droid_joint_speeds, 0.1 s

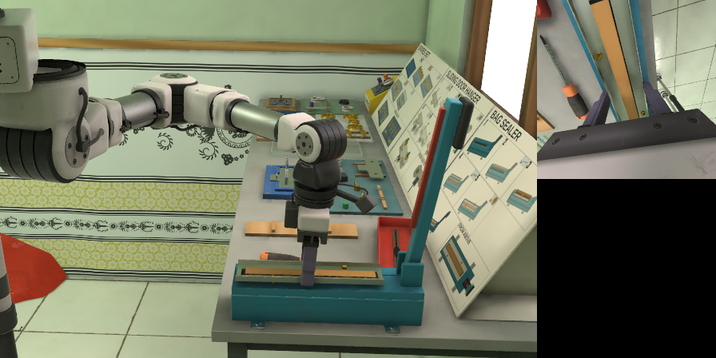R joints -58 87 92 123 91 92 -46, 634 -20 901, -5 2 -100, -31 -95 0, 58. Torso joints 663. Base. Camera 311 -921 1423, 25 90 -36, 96 -27 1

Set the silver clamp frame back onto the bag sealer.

[0.00, 0.00, 0.00, 0.00, 0.00, 0.00, 0.00, 0.54, 0.000, 0.000, 0.000, 0.00]
